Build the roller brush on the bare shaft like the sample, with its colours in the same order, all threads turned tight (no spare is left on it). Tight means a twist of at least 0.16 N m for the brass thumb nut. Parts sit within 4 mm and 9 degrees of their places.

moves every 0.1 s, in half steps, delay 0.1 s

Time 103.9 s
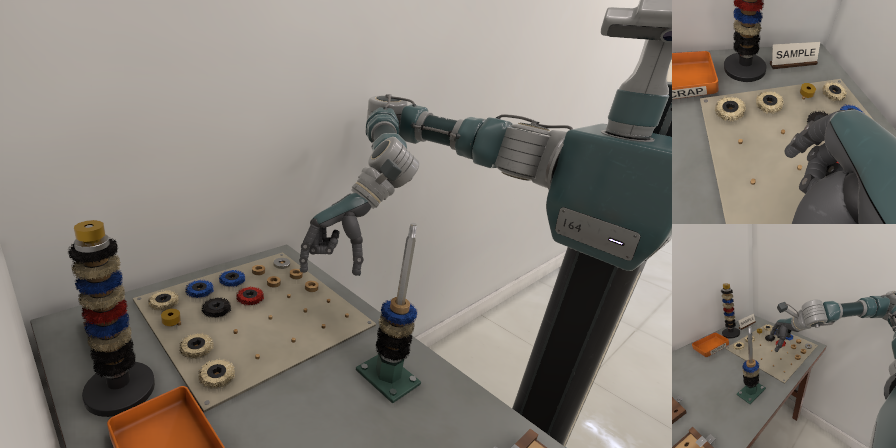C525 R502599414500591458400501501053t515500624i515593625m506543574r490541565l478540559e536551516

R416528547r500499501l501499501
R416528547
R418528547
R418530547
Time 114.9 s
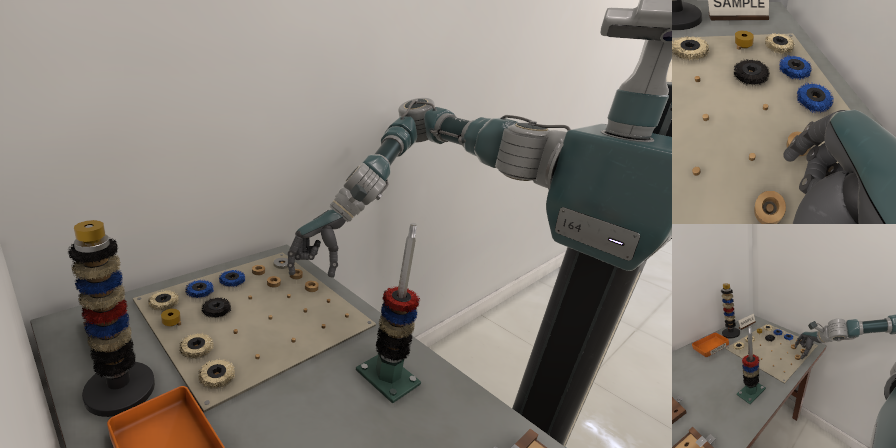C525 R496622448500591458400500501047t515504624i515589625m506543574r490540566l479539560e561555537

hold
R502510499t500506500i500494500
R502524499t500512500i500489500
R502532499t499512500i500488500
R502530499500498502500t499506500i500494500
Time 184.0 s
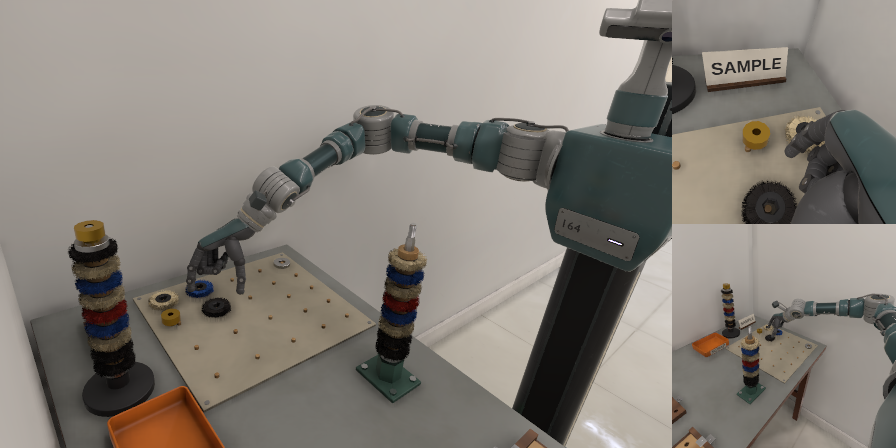C525 R450620423500591458400501500054t515500625i515593625m507543574r490540566l478539560e529556505

hold
hold
R503510497t500502500i500498500
R503522497t500504500i500496500
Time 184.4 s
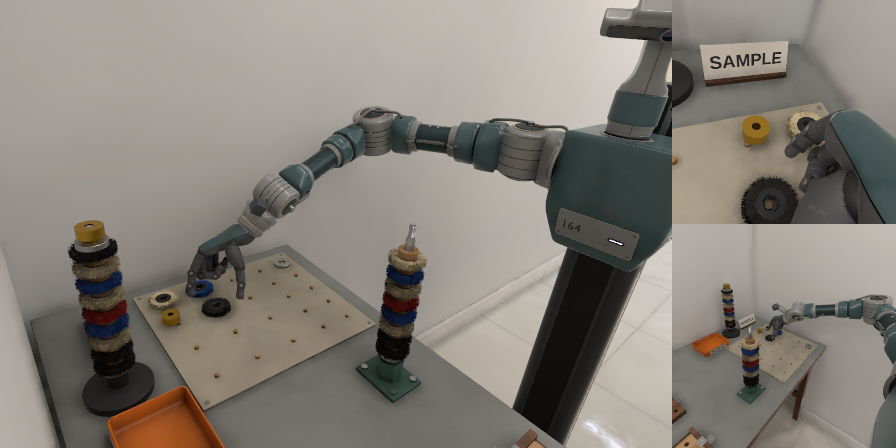C525 R450622423500591458400500501054t515500625i515593625m507543574r490540566l478539560e528557504

R502528499t500504500i500496500
R502526500t500504500i500496500
R504520501t500504500i500496500
R504510499t500502500
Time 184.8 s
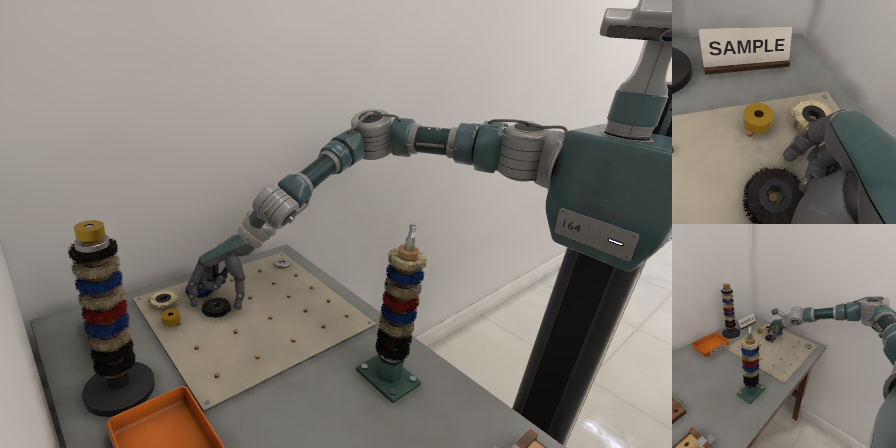C525 R450629423500591458400501501046t515504625i515588625m507543574r490540566l478539560e528559503

Rt500507500i500493500m500500498r500500498l500500498
Rt500499500i500499500m499500500r499500500l501500500
Rt500504500i500495500l501500500
Rt500508500i501493500m500500497r500500497l500501498
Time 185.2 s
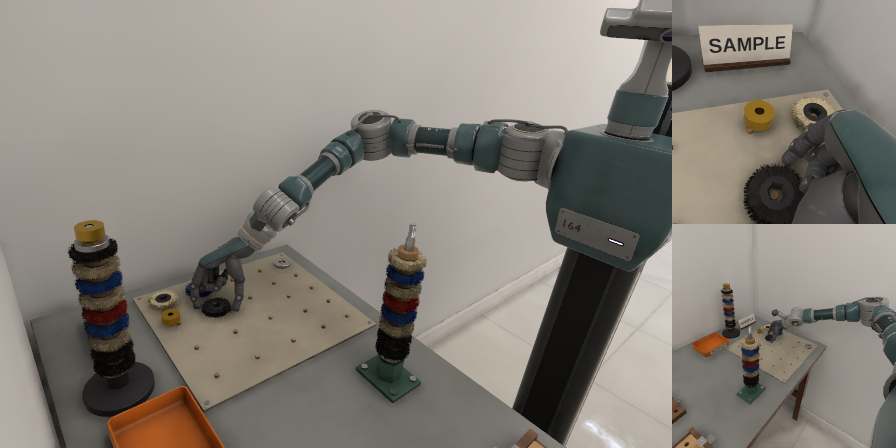C525 R450629423500591458400500501041t515508625i515584625m506543573r490540565l479539559e528559503

Rt500507500r501500497l501500497
Rt500507499i500492499r501500497l501500497
Rt500507499i500492499m500500497r500500497l501501498
Rt500508499m500500497l500500498
Rt500509500i500492500m500500497r500500497l500500498
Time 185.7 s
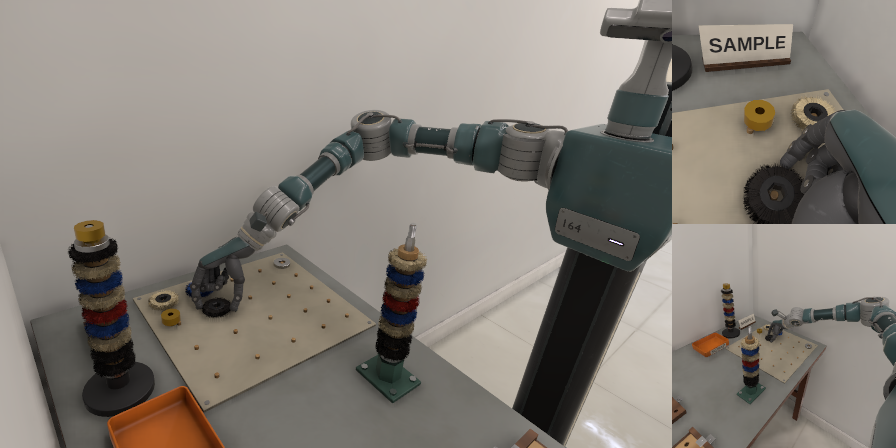C525 R450629423500591458400500501034t516512624i516580625m506543570r491540562l479539556e528559502

Rm500500497r500500497l500500498
hold
hold
R502498500t500508499m500501498r500501499l500501499
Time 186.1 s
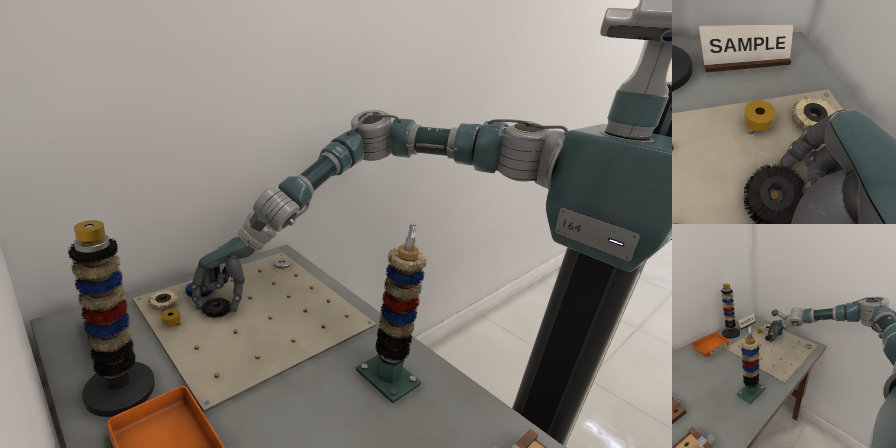C525 R450629423500591458400500501034t515513625i515580626m506543565r490540558l479540553e528559502

R502488500
R502470500
R507440498r499501499l500501499
R516418494
